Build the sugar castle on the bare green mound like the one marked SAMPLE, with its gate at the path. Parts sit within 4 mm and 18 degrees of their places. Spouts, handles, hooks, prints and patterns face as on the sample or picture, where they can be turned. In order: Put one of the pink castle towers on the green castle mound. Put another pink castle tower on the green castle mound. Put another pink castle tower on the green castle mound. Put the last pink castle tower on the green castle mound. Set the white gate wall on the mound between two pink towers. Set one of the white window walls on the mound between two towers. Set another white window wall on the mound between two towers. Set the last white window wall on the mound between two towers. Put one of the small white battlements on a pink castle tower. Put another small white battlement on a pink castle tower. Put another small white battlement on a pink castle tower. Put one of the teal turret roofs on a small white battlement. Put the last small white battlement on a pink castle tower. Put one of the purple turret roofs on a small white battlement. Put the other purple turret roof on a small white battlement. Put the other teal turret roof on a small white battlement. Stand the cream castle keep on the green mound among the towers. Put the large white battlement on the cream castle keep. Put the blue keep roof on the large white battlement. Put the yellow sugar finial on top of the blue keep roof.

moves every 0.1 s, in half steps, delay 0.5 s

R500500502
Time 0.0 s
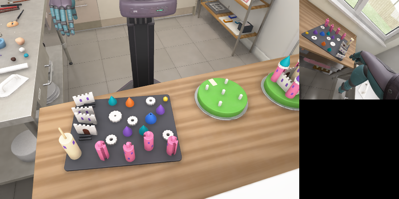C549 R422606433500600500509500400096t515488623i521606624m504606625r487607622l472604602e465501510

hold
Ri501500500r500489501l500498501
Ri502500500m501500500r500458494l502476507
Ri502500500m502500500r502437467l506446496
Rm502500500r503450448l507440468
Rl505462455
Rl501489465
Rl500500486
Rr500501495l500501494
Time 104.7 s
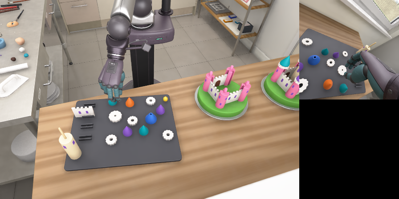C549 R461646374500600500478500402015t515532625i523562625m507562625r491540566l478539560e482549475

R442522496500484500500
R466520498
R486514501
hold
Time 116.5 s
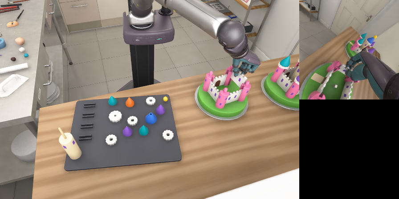C549 R583644399501600501593499536001t514539624i523555625m507555625r490538558l478542551e496575446

R498506502
hold
hold
hold
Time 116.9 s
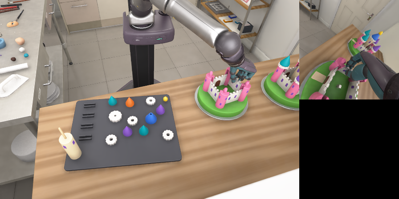C549 R583652399501600501593499536001t514539624i523555625m507555625r490538558l478542551e496577444

Rt500510497i499496499m500495498
Rt500499500i500499500m500499500
Rt500498500i500502500m500502500
Rt500496500i500504500m500504500
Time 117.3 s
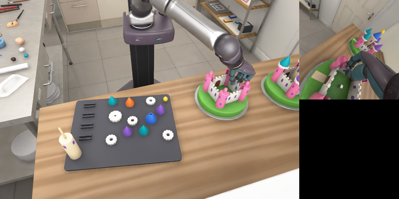C549 R583653399501600501593499536001t514539624i523555625m507555625r490538558l478542551e496578444

Rt500490499i501511500m500511499r500500502l500499501
Rt500478499i500517500m500518499r500501505l501498505
Rt500480500i500518500m499519500r500501504l500499503
Ri500513500m500513500r500500503l501498503
Rr500500502l501498503
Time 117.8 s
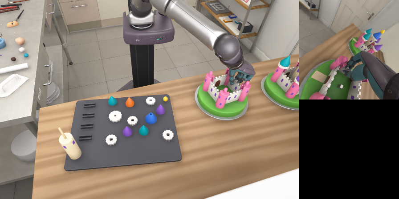C549 R583653399501600501593499536005t514536625i523557625m507557626r490538558l478542551e496578444

Rt501498500m500502500r500500502
Ri500501500l500500502
Rr500501501l500500502
Rr500501501
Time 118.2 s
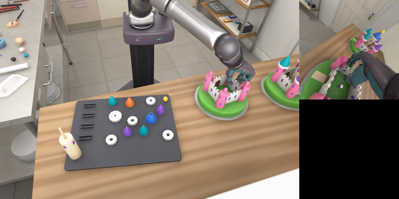C549 R583653399501600501593499536045t514516624i523576625m506576625r490539562l478540555e496578444

Rr500501501
R498488502r500501501
R498472502
R494448500500506500500
R488424497500516500500
